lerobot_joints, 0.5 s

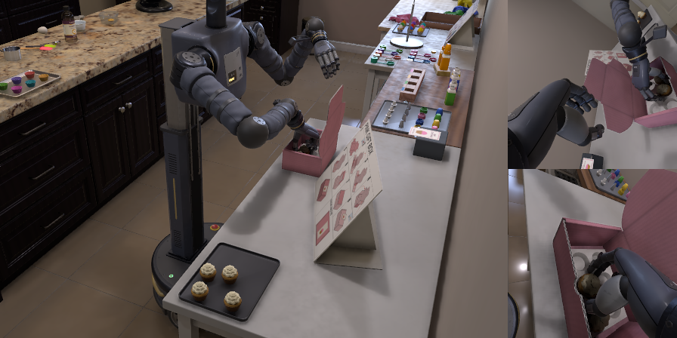R joints 72 24 -100 117 41 -58 54, 392 54 37, -5 0 -100, 62 79 -3, 48, tips 15 15 125, 24 78 125, 6 78 125, -10 41 66, -21 39 60. L joints 11 43 25 139 90 -85 -31, 399 237 277, 47 -20 -86, -32 87 -38, 32, tips 15 -23 124, 21 -70 125, 4 -71 125, -12 -71 121, -28 -73 109. Torso joints 740. Base. Camera 928 -1557 964, -36 78 -52, 90 43 3
{"right_j1.pos": 72.0, "right_j2.pos": 24.4, "right_j3.pos": -100.0, "right_j4.pos": 117.4, "right_j5.pos": 40.6, "right_j6.pos": -57.6, "right_j7.pos": 54.1, "right_grip.pos": 50, "right_thumb_x.pos": 15.1, "right_thumb_y.pos": 15.1, "right_thumb_z.pos": 124.7, "right_index_x.pos": 24.2, "right_index_y.pos": 77.8, "right_index_z.pos": 125.2, "right_middle_x.pos": 6.3, "right_middle_y.pos": 78.4, "right_middle_z.pos": 125.4, "right_ring_x.pos": -9.6, "right_ring_y.pos": 40.5, "right_ring_z.pos": 65.5, "right_little_x.pos": -21.5, "right_little_y.pos": 39.2, "right_little_z.pos": 59.5, "left_j1.pos": 11.1, "left_j2.pos": 43.2, "left_j3.pos": 24.7, "left_j4.pos": 138.6, "left_j5.pos": 90.0, "left_j6.pos": -85.2, "left_j7.pos": -31.3, "left_grip.pos": 33, "left_thumb_x.pos": 15.0, "left_thumb_y.pos": -23.3, "left_thumb_z.pos": 124.0, "left_index_x.pos": 21.4, "left_index_y.pos": -70.1, "left_index_z.pos": 125.1, "left_middle_x.pos": 3.6, "left_middle_y.pos": -70.7, "left_middle_z.pos": 125.1, "left_ring_x.pos": -12.2, "left_ring_y.pos": -70.6, "left_ring_z.pos": 121.3, "left_little_x.pos": -28.0, "left_little_y.pos": -72.7, "left_little_z.pos": 109.2, "t1.pos": 740.3, "forward.pos": 0.0, "left.pos": 0.0, "turn_left.pos": 0.0}

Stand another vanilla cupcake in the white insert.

{"right_j1.pos": 80.4, "right_j2.pos": 28.7, "right_j3.pos": -94.3, "right_j4.pos": 125.1, "right_j5.pos": 52.1, "right_j6.pos": -63.4, "right_j7.pos": 54.0, "right_grip.pos": 50, "right_thumb_x.pos": 15.2, "right_thumb_y.pos": 14.8, "right_thumb_z.pos": 124.7, "right_index_x.pos": 24.1, "right_index_y.pos": 78.4, "right_index_z.pos": 125.9, "right_middle_x.pos": 6.2, "right_middle_y.pos": 78.0, "right_middle_z.pos": 125.4, "right_ring_x.pos": -9.6, "right_ring_y.pos": 40.6, "right_ring_z.pos": 65.4, "right_little_x.pos": -21.2, "right_little_y.pos": 39.1, "right_little_z.pos": 59.1, "left_j1.pos": 11.1, "left_j2.pos": 43.2, "left_j3.pos": 24.6, "left_j4.pos": 138.6, "left_j5.pos": 89.9, "left_j6.pos": -85.2, "left_j7.pos": -31.2, "left_grip.pos": 34, "left_thumb_x.pos": 14.4, "left_thumb_y.pos": -23.3, "left_thumb_z.pos": 124.0, "left_index_x.pos": 21.3, "left_index_y.pos": -70.3, "left_index_z.pos": 125.4, "left_middle_x.pos": 3.7, "left_middle_y.pos": -70.5, "left_middle_z.pos": 125.1, "left_ring_x.pos": -12.2, "left_ring_y.pos": -70.7, "left_ring_z.pos": 121.2, "left_little_x.pos": -27.9, "left_little_y.pos": -72.9, "left_little_z.pos": 109.3, "t1.pos": 740.5, "forward.pos": 0.1, "left.pos": 0.0, "turn_left.pos": 0.0}
